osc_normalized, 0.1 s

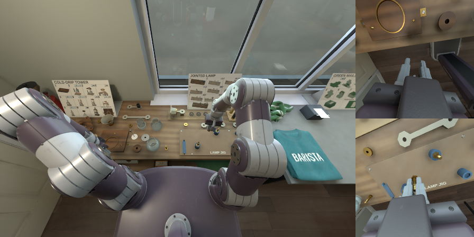R 420 -213 138, 0 1 -100, -13 -99 -1, 11. L 251 414 150, 0 -1 -100, -33 -94 1, 26. Base. Head 0 54. Camera 15 1 816, 58 0 -81, 0 -100 0

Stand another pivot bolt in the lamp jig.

[0.015, -0.141, -0.002, 0.001, 0.001, -0.010, 1.00, 0.000, 0.000, 0.000, 0.000, 0.000, 0.000, 0.46, 0.000, 0.000, 0.000, 0.000, 0.000]
